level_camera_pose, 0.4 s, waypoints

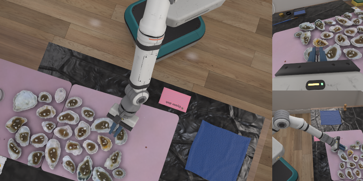R -97 904 -87, -43 60 -68, -85 0 53, 12. Camera 967, -1 100 10, 100 1 0
R476726228457560432415500553012

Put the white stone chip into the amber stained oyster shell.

R470727224457560432415500553009
